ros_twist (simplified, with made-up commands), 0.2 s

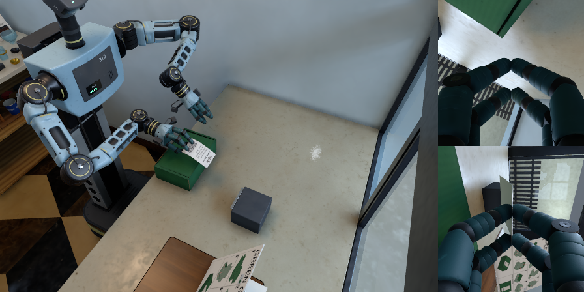R 513 -18 152, 98 2 -20, 20 -2 98, 0, tips 19 -4 130, 19 7 131, -19 7 130, -19 -5 130. L 502 151 155, 69 5 -73, -44 83 -35, 0, tips 19 6 130, 19 -7 130, -19 -6 130, -19 7 130. Base. Camera 985 -688 1024, -31 61 -73, 89 46 0

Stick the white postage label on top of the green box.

right_twist: {linear: {x: -0.207, y: 0.064, z: -0.029}, angular: {x: -0.04, y: 0.13, z: 0.06}}
right_gripper: {position: 0.000}
right_thumb: {thumb_x: 0.000, thumb_y: 0.000, thumb_z: 0.000}
right_index: {index_x: 0.000, index_y: 0.000, index_z: 0.000}
right_middle: {middle_x: 0.000, middle_y: 0.000, middle_z: 0.000}
right_ring: {ring_x: 0.000, ring_y: 0.000, ring_z: 0.000}
left_twist: {linear: {x: 0.021, y: -0.057, z: -0.009}, angular: {x: -0.60, y: 0.48, z: 0.61}}
left_gripper: {position: 0.000}
left_thumb: {thumb_x: 0.000, thumb_y: 0.000, thumb_z: 0.000}
left_index: {index_x: 0.000, index_y: 0.000, index_z: 0.000}
left_middle: {middle_x: 0.000, middle_y: 0.000, middle_z: 0.000}
left_ring: {ring_x: 0.000, ring_y: 0.000, ring_z: 0.000}
cmd_vel: {linear: {x: 0.000, y: 0.000}, angular: {z: 0.00}}
